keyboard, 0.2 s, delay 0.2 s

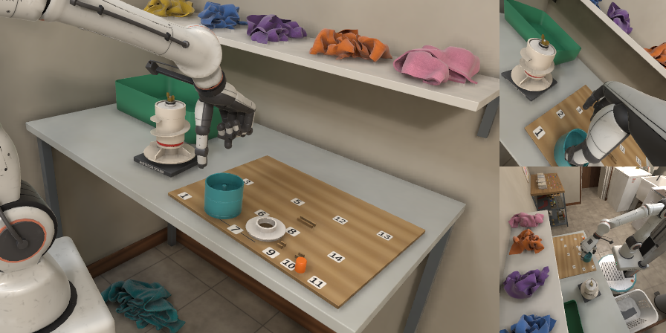R -44 425 932, 0 100 0, 43 0 90, 69, tips 22 4 177, 22 128 178, 9 62 106, -14 57 94, -30 56 84. Base. Camera 572, 4 44 90, 100 -8 0

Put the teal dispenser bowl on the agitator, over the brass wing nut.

> d7 f11 s11 q1
